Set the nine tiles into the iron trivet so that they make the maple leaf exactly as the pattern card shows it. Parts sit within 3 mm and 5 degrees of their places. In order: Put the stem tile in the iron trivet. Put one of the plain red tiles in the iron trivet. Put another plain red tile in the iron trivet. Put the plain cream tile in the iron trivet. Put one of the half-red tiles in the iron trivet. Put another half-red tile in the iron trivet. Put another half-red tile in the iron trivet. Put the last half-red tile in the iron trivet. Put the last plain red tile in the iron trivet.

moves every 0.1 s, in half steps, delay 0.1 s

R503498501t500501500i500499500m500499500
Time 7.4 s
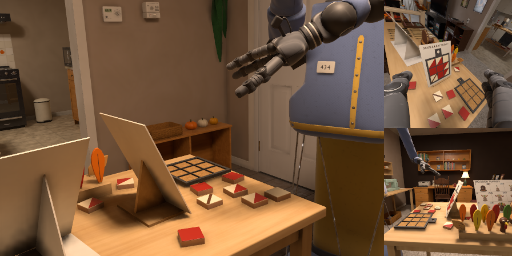C514 R528527473414550511502482598152t500408677i515590678m485590678e574401527

R499508503502498499500t500509500i500491500m500491500
R494524502506496500500t500512500i500488500m500488500
R490536502508496499500t500511499i500489499m500489499
R487544500508496499500t500508499i500490499m500490499
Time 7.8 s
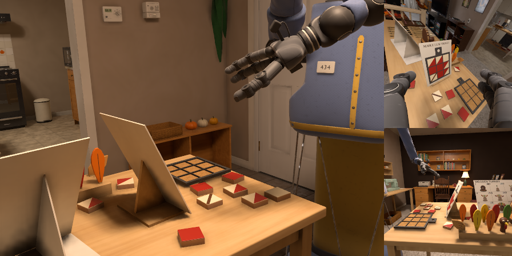C514 R526532474414550511500478598136t500420677i515578678m485578678e572403524

R486546503508494499500t500507500i500489500m500489500
R487546505508494499500t500506500i500488500m500488500
R486544503508494499500t500506500i500488500m500488500e489530470
R486546503508496499500t500507500i500488500m500488500e491532469
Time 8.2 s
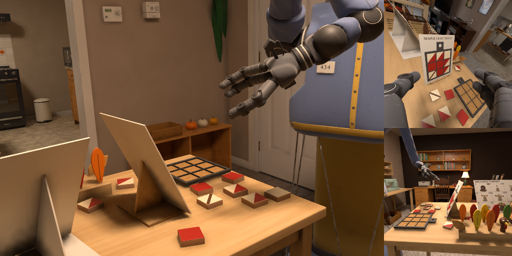C514 R523542474414550511496472596114t500428677i515564678m485564678e570409518

R486544503509494495500t500508500i500488500m500488500e491522480
R486544503508494486500t500508500i500488500m500488500e475510496
R486542503504494477500t500509500i500488500m500488500e445500514
R484542504502494471500t500509500i500489500m500489500e413498530
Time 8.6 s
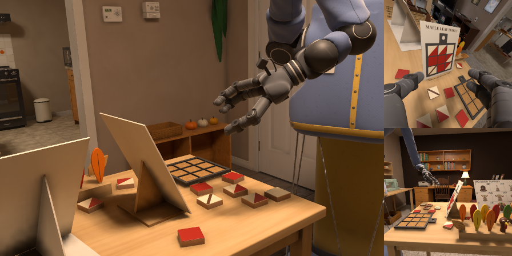C514 R519552474418556511490468594090t500438677i515550678m485550678e565412516

R482542504503494467500t500510500i500495500m500495500e396498543
R482544504504492464500t500510500i500496500m500496500e391502546
R482542504502492465500t500510500
R484542504500492466500t500502500i500497500m500497500e376520552
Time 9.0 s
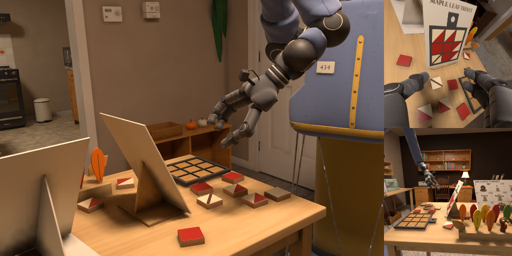C514 R515562475433574509478469592071t500450677i515544678m485544678e544412525

R484542504501492468500t500510499i500490499m500490499e356540555
R484542502500492466500t500501500i500499500m500499500e346556561
R482544502500492466500t500511499i500494499m500494499e347566565
R482544504500490466500t500501500i500504500m500504500e352578567
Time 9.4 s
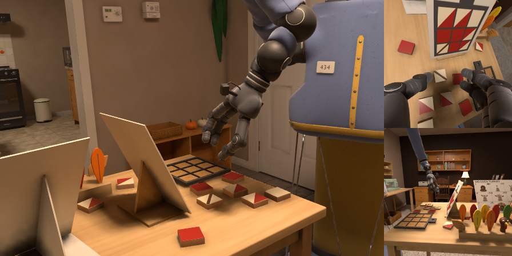C514 R512572475452587507466474590061t500456676i515539678m485539678e514421537

R484544504501490468500e362586570
R484544502499490468500e373592571
R484546502498490467500e388588571
R484544504496490467500e403584572
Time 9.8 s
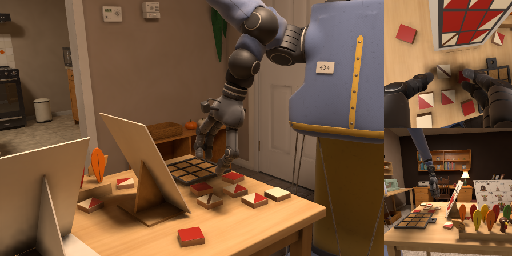C514 R508582476473596504454483587062t500457676i515542678m485542678e488439551

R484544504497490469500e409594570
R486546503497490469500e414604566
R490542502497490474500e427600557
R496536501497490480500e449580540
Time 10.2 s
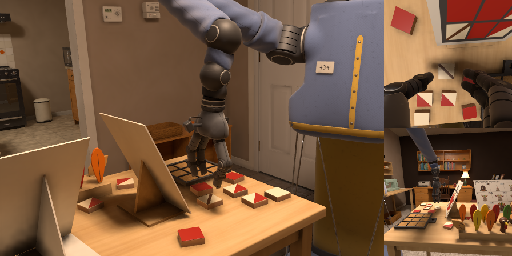C514 R505593476496600502445496583063t500456676i515542678m485542678e472458564

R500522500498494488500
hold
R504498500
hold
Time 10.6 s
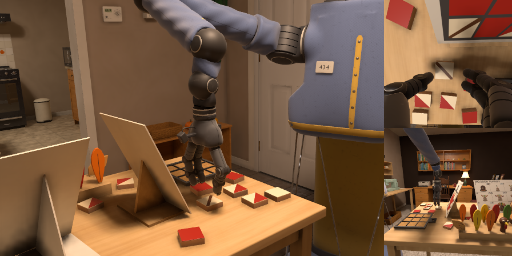C514 R505595476499600501443499582063t500456676i515542678m485542678e468463566

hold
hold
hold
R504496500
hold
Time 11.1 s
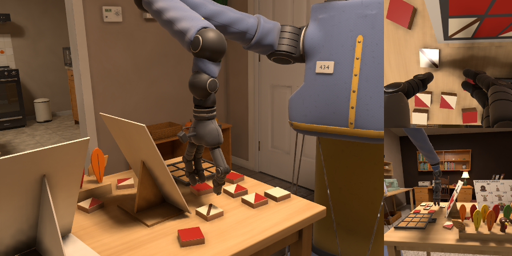C514 R505595476500600501443499582063t500456676i515542678m485542678e468463566

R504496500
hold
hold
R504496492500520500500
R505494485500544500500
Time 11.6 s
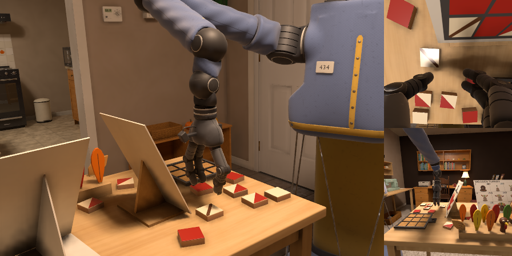C514 R505595476500600501444499583063t500456676i515542678m485542678e468463566

R509492484500570500500
R509490484501588502500e498520488
R511490483501594502500e498518488
R512490485501596502500e498520488
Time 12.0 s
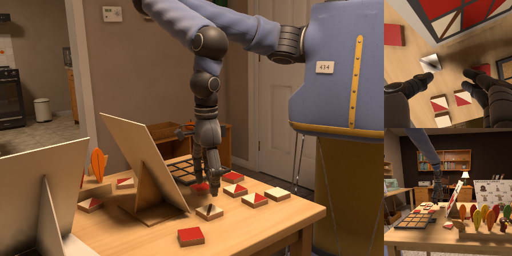C514 R507594472500600501494499600063t500456676i515542678m485542678e468467564

R512492487500596500500e497524491
R512492485500596500500e497524491
R512490485500596500500e497524491
R512490485501596502500e498522488
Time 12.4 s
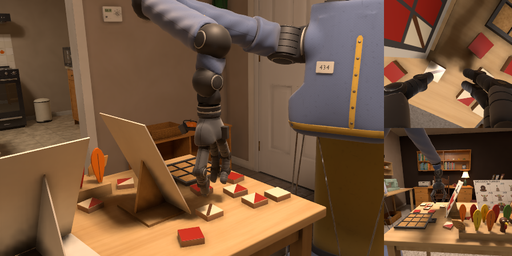C514 R509593469501600501560499580063t500456676i515542678m485542678e467471562

R509492484501596502500e498524488
R505496483500596500500e497526491
R501500485500596500500e495526493
R495502487500596500500e495528493
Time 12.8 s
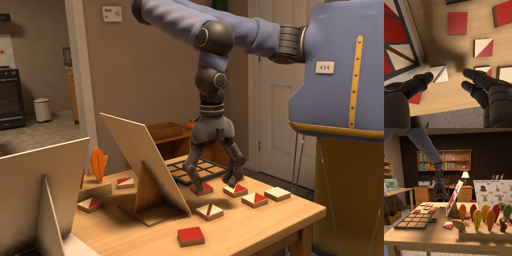C514 R510592466501600500598499522063t500456676i515542678m485542678e467475560

R493506488500594500500e497524492
R493508488500592500500e507492489
R493506488501590502500e516466486
R493502486501588502500e510482488
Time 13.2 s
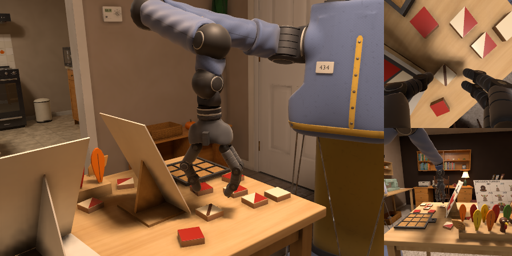C514 R508594463501600500590499455063t500456676i515542678m485542678e468473558

R493504488500574500500e502506493
R491506488500554500500
R495504493500530500500
hold
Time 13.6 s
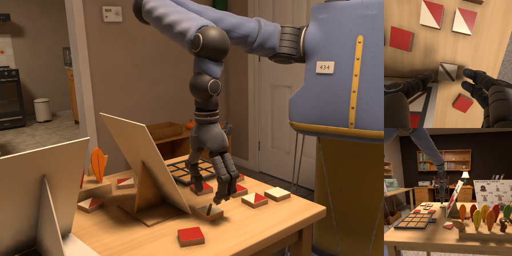C514 R506595460501600500558499419063t500456676i515542678m485542678e468474557

hold
hold
hold
R500516500
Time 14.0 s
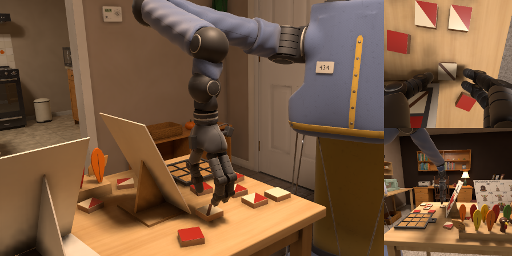C514 R506595460501600499557499418063t500456676i515542678m485542678e468474557

R498532501500498500500
R498540501
R500534500
R504528500
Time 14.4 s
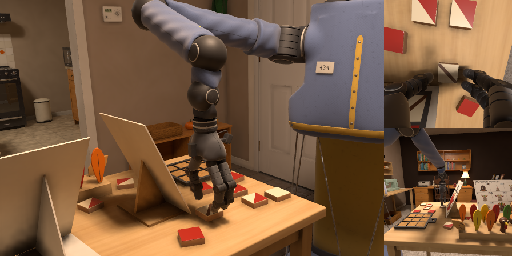C514 R505603460501600500558499418063t500456676i515542678m485542678e468479555

R504522500
R503516501
R503510501
Re501500497
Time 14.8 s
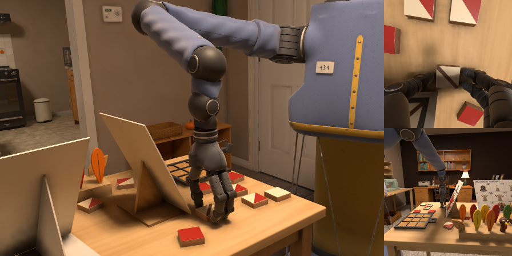C514 R505607460501600500558499418063t500457676i515542678m485542678e467482555

Rm500501501
hold
Rt500499501
Rt500504501i500496501m500497501
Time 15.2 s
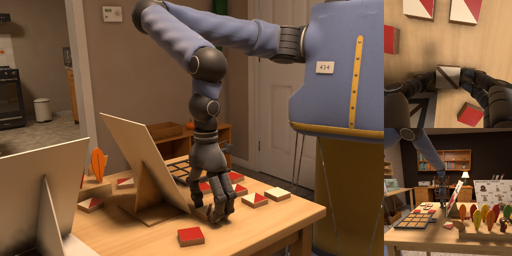C514 R505607460500600499558499418063t500456676i515542678m485542678e468481555

R503496501t500511500i500489500m500489500
R502492499t500510498i500493499m500492499
Rt500521494i500485496m500483496
Rt500527491i500479494m500479494
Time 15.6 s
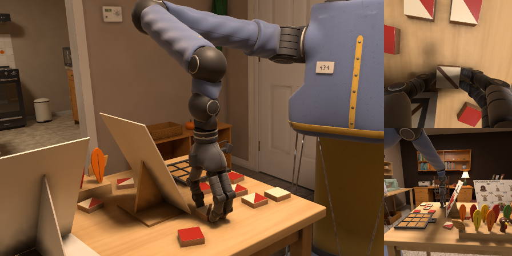C514 R505606460501600499558499418049t500464676i515535678m485535678e468481555

Rt500525492
Rt500525492i500479495m500479495
R503496501t500525492
hold
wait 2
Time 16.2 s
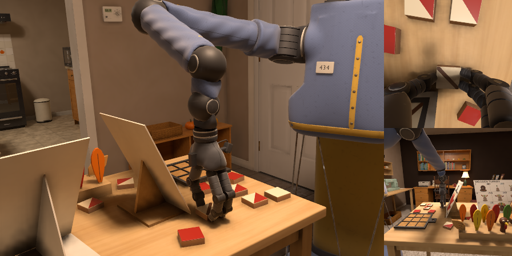C514 R505606460501600499558499418046t500466675i515534677m485534678e468481555

R502474499
R503454503500496500500
R506440523498478501500
R508442550500460500500
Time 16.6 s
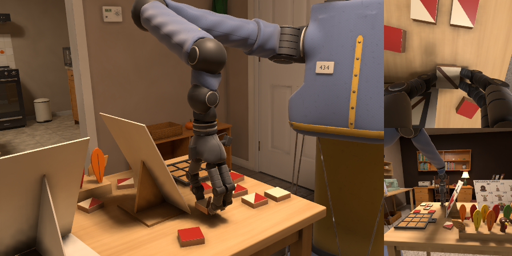C514 R506599462501600499563499422046t500466675i515534677m485534678e467476558

R508452578500448500500e486462565
R511470600500444500500e480472580
R514482614500442500500e479478589
R515488616502444499500
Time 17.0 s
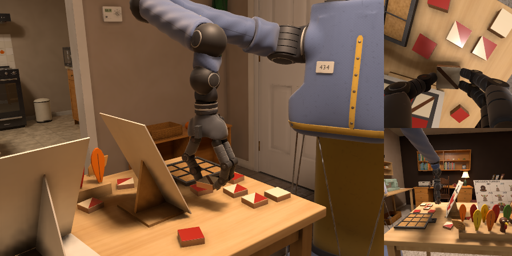C514 R507592481500600498588499453046t500466675i515534677m485534678e463469575

R514492614502444499500
R513494617502442499500
R513496617502442499500e486502595
R515498616502444499500e489504596
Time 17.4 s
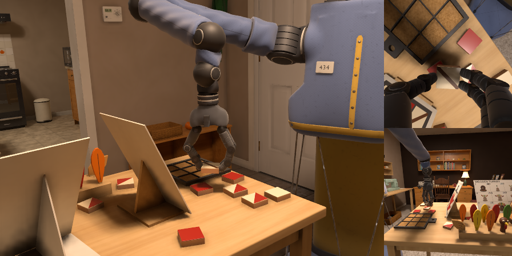C514 R510591509501600499600499497046t500466675i515534677m485534678e459468595

R515500616502444499500e490510600
R514502614503444501500e491516597
R513506598503444501500e494518583
R511512577502444499500
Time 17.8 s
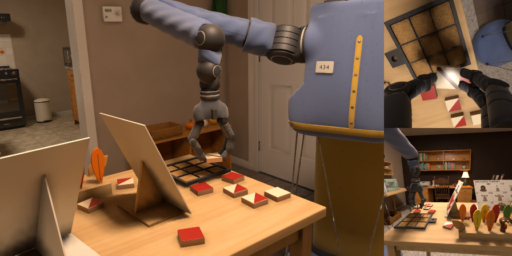C514 R512592529500600499594500533046t500466675i515534677m485534678e457470615

R507520542502448499500
R504524516502456499500
R503516501503474501500
hold
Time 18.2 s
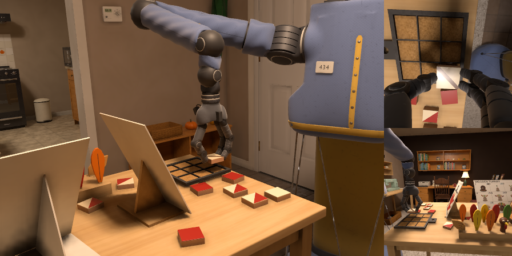C514 R512597534500600500580500560046t500466675i515534677m485534678e456474618

hold
hold
R507502502499502498500
R511508502501502497500
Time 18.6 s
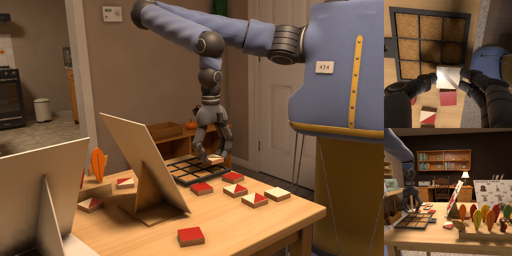C514 R512597534501600500580499560046t500466675i515534677m485534678e456474618

R511512502502502499500
R509512501500502500500
R507512502e499508503
R503512503
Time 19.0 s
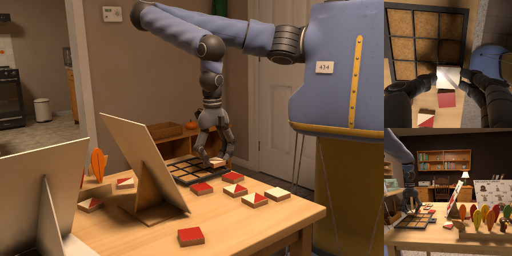C514 R514600535501600501581499559046t500466675i515534677m485534678e456476616

R503508501
R502508499t500518495i500485496m500484496
R502506499t500506499i500495499m500495499
R502504499t500499500i500501500m500501500
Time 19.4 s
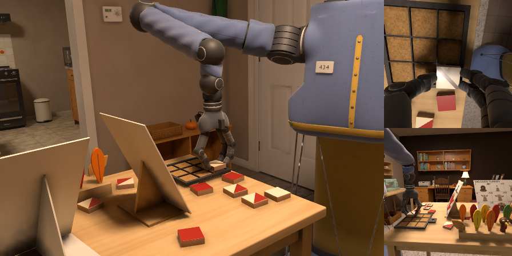C514 R514602535501600501581499559046t500465676i515534677m485534678e456477616

Rt500498500i500502500m500502500
Rt500497500i500503500m500503500
Ri500503500m500503500
R503498501
